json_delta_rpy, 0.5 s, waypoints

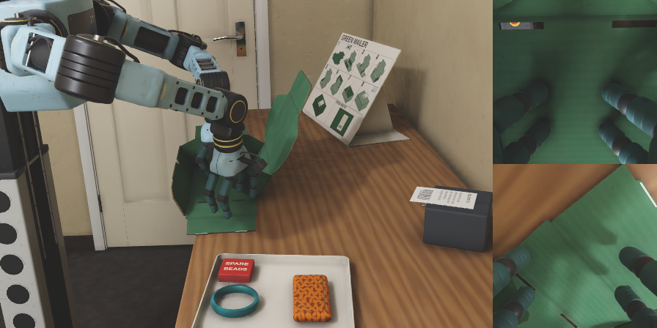R 445 -188 40, 1 21 -98, -60 -78 -17, 70, tips 18 -43 131, 19 43 131, -19 42 131, -19 -43 131. L 398 51 17, 1 0 -100, 100 4 1, 42, tips 19 29 131, 19 -29 131, -19 -29 131, -19 29 131. Base. Camera 530 -1318 534, -4 94 -34, 100 3 -5

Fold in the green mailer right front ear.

{"right": {"position": {"x": -66.4, "y": -51.0, "z": 2.6}, "rotation": {"roll": -7.3, "pitch": -1.4, "yaw": 28.5}, "grip": 0.63, "thumb": {"thumb_x": 0.0, "thumb_y": -0.3, "thumb_z": -0.6}, "index": {"index_x": 0.0, "index_y": 0.6, "index_z": -0.2}, "middle": {"middle_x": 0.0, "middle_y": 0.6, "middle_z": -0.3}}, "left": {"position": {"x": -1.7, "y": 0.9, "z": -10.9}, "rotation": {"roll": 0.1, "pitch": 0.3, "yaw": -0.1}, "grip": 0.44, "thumb": {"thumb_x": 0.0, "thumb_y": 2.4, "thumb_z": 0.3}, "index": {"index_x": 0.0, "index_y": -5.0, "index_z": 2.0}, "middle": {"middle_x": 0.0, "middle_y": -6.1, "middle_z": 2.0}, "ring": {"ring_x": 0.0, "ring_y": 0.9, "ring_z": 0.3}}, "base": {"forward": -0.1, "left": 0.0, "turn_left": 0.0}}
